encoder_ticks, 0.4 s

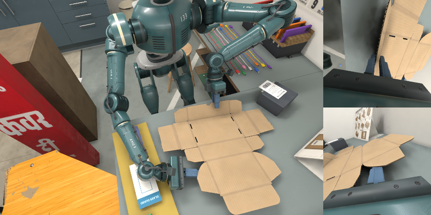R joints 59 22 -54 37 -45 59 -94, 668 -106 39, 33 92 -23, 94 -34 0, 0. L joints 106 35 -119 130 -125 67 7, 417 101 54, 48 -8 -87, 86 -12 49, 13. Torso joints 318. Base. Camera 801 -260 724, -57 15 -81, 34 94 -7
2715,2296,1435,2474,1539,2723,981,0,3250,2448,697,3527,631,2807,2127,13,318,0,0,2048

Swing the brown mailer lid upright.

2715,2295,1434,2474,1538,2723,981,4,3297,2442,699,3575,629,2849,2091,40,318,0,0,2048
